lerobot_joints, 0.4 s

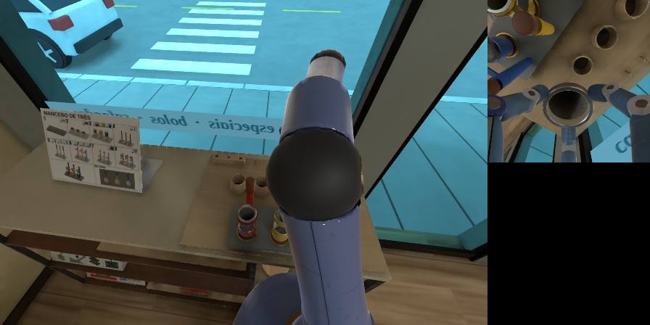R joints -57 24 -69 89 23 81 -22, 495 43 272, 2 0 -100, 99 14 2, 52, tips 0 -34 146, 29 16 146, -30 17 146. Torso joints 572. Base. Camera 21 162 698, 69 9 -72, 12 -99 0
{"j1.pos": -56.7, "j2.pos": 24.2, "j3.pos": -69.2, "j4.pos": 89.3, "j5.pos": 23.2, "j6.pos": 81.1, "j7.pos": -22.0, "grip.pos": 36, "thumb_x.pos": 0.0, "thumb_y.pos": -34.0, "thumb_z.pos": 146.1, "index_x.pos": 29.1, "index_y.pos": 16.0, "index_z.pos": 146.0, "middle_x.pos": -29.5, "middle_y.pos": 16.9, "middle_z.pos": 146.0, "t1.pos": 571.7, "forward.pos": 0.0, "left.pos": 0.0, "turn_left.pos": 0.0}

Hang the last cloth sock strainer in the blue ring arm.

{"j1.pos": -83.7, "j2.pos": -5.2, "j3.pos": -77.6, "j4.pos": 100.6, "j5.pos": -5.1, "j6.pos": 79.4, "j7.pos": -0.9, "grip.pos": 26, "thumb_x.pos": 0.0, "thumb_y.pos": -26.9, "thumb_z.pos": 144.1, "index_x.pos": 18.5, "index_y.pos": 10.9, "index_z.pos": 142.9, "middle_x.pos": -19.0, "middle_y.pos": 11.7, "middle_z.pos": 142.9, "t1.pos": 572.0, "forward.pos": 0.0, "left.pos": -0.1, "turn_left.pos": 0.0}
